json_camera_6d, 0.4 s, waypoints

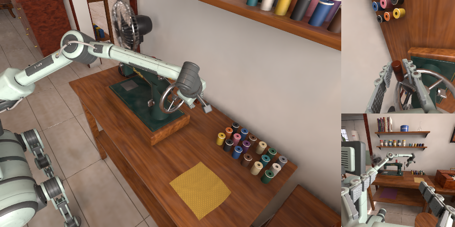R -602 119 203, 68 -43 59, 69 65 -32, 116. L 94 -51 750, 21 18 96, -66 75 0, 33. Camera 682, 5 -71 -70
{"right": {"position": [-0.602, 0.119, 0.203], "rotation": [0.241, -0.627, -0.740, 0.692, 0.646, -0.322], "gripper": 0.116}, "left": {"position": [0.094, -0.051, 0.750], "rotation": [0.723, 0.633, -0.276, -0.659, 0.752, -0.004], "gripper": 0.033}}

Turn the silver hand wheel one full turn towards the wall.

{"right": {"position": [-0.602, 0.119, 0.203], "rotation": [0.241, -0.627, -0.740, 0.692, 0.646, -0.322], "gripper": 0.116}, "left": {"position": [0.094, -0.051, 0.748], "rotation": [0.723, 0.633, -0.276, -0.659, 0.752, -0.002], "gripper": 0.042}}
